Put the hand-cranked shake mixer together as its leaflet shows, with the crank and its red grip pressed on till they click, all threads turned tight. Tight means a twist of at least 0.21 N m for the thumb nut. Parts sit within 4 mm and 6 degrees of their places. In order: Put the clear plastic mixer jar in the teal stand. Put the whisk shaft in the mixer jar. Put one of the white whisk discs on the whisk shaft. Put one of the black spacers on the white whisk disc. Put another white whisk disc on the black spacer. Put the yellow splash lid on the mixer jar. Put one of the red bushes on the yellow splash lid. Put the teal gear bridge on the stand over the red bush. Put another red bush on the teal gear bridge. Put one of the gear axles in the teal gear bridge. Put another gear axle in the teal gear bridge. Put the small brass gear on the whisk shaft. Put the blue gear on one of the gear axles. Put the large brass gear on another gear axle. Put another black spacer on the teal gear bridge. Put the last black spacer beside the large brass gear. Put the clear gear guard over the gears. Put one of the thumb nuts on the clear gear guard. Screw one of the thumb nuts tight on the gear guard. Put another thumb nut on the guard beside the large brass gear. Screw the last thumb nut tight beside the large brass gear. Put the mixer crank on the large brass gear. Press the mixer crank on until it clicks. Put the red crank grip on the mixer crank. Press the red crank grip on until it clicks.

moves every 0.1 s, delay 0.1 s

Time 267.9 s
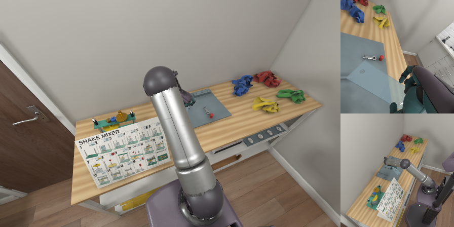C549 R517658408498600506599503484032t515514610i516577608m506545563r490543556l478542551e490561330

R461468489500474501500e499472467
R459470489500474501500e498475468
R458472488500475501500e499477469
R456474488500475501500e500479471
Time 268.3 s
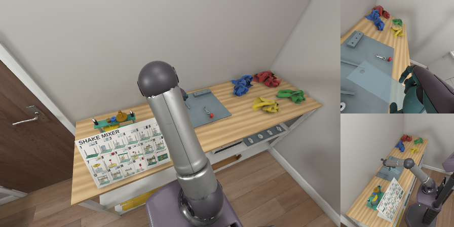C549 R504649405496600505599503512032t515514610i516577608m506545563r490543556l478542551e489552320

R456477488500475500500e501482473
R455478488500475500500
R454480487500475501500
R453481487500474501500
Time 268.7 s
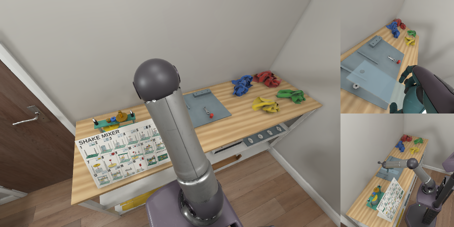C549 R489642401495600504592504539032t515514610i516577608m506545563r490543556l478542551e490546311

R453483487500474501500
R452485487500474501500
R452487487500475501500
R452488487500475501500
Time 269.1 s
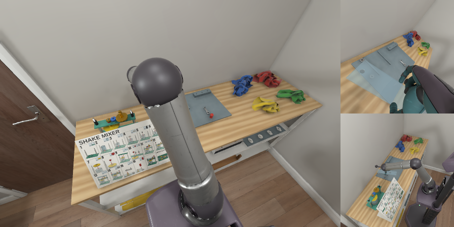C549 R474637397493600502578504563032t515514610i516577608m506545563r490543556l478542551e491543305

R452489487500475500500
R452490487500474500500
R451492487500474500500
R451494487499475501500
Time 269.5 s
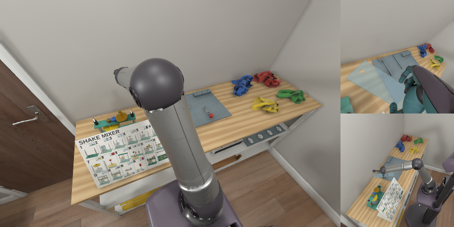C549 R458634393493600499557504582032t515514610i516577608m506545563r490543556l478542551e491542302

R451495487499475501500
R451497487499475501500
R450499486500474501500
R451501486500474501500
